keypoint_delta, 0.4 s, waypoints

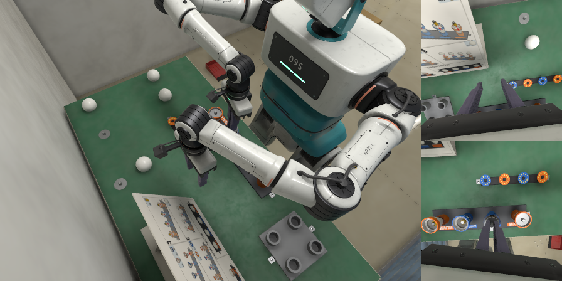R 84 736 526, 0 100 0, -36 0 93, 10. L -33 700 324, 0 100 1, -54 -1 84, 54. Base. Camera 848, 1 85 53, 100 -1 0

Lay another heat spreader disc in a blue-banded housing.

R499521500496499510503499491 L500500500 B500500500
